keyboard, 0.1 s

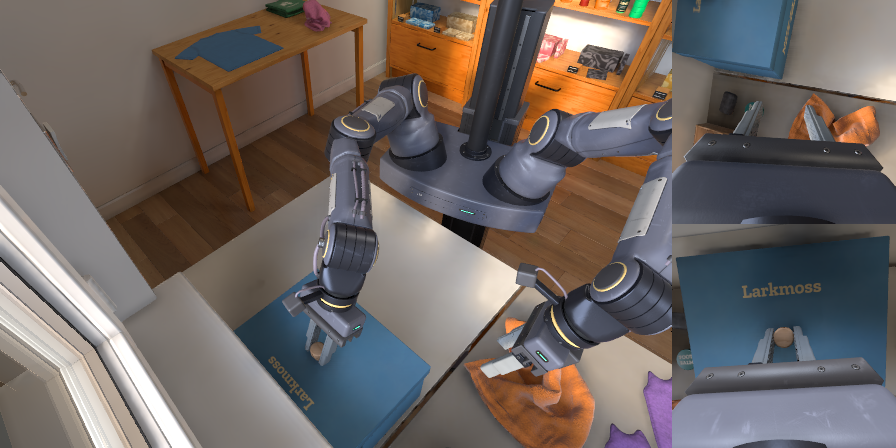R -71 664 325, -29 92 -27, -69 0 73, 27. L 222 613 285, -47 88 11, 62 24 75, 60. Base. Camera 814, -4 72 69, 100 6 0

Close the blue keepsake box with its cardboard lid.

R> f3 x27
